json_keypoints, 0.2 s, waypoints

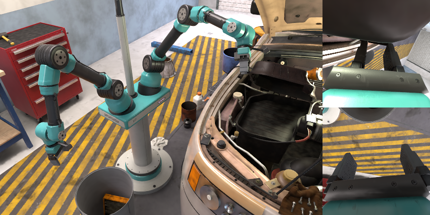R 73 -660 824, 7 6 -100, 51 -86 -1, 94. L 741 77 1228, 38 -55 -74, 10 -77 63, 36. Camera 1102 -977 1802, -53 60 -60, 78 63 -4
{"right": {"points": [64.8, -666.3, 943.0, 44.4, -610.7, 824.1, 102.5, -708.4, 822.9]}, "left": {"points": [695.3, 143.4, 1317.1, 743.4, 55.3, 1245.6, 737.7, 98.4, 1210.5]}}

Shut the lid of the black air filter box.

{"right": {"points": [64.9, -666.3, 943.0, 44.5, -610.6, 824.2, 102.7, -708.3, 822.9]}, "left": {"points": [705.0, 101.1, 1285.4, 744.4, 37.2, 1191.2, 742.4, 54.3, 1180.9]}}
